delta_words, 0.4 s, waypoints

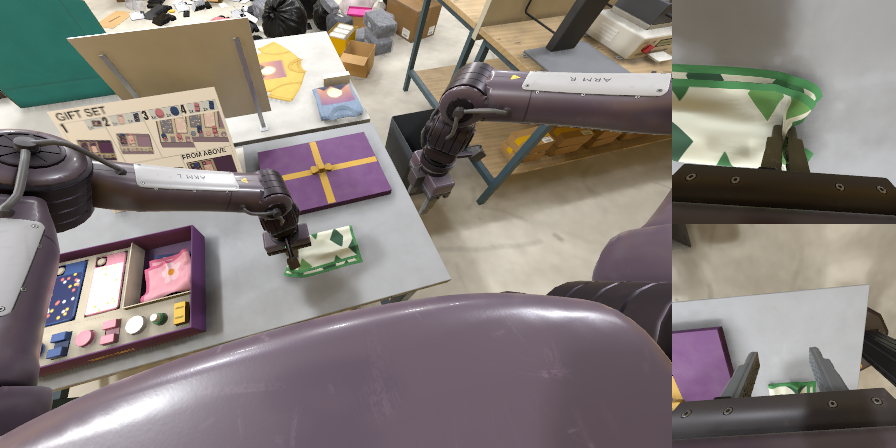R 209 529 374, 0 100 -1, 26 0 -97, 59. L -122 669 283, 1 100 1, -97 1 -26, 4. Base. Head -14 60. Camera 688, 0 87 50, 100 0 0

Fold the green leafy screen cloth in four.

R right 0 L right 6 up 13 open 2 B500500500
